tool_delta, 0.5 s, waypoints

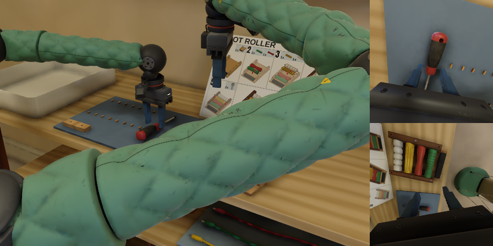R 85 348 965, 0 100 0, -24 1 -97, 56. L -97 568 1168, 1 100 2, -84 0 55, 44. Base. Camera 611, 0 44 90, 100 0 0

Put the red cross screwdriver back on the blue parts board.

R500501500 L499500404500500500500 B500500500
